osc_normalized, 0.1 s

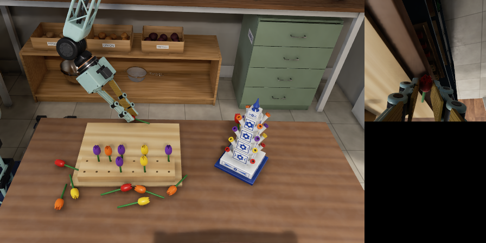R 679 -16 31, 61 -29 -74, 43 90 0, 23. Base. Camera 792 -1002 870, 8 74 -66, 100 -6 5

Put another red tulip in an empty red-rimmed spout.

[0.005, -0.002, 0.100, 0.009, -0.018, -0.015, 0.80, 0.000, 0.000, 0.000]
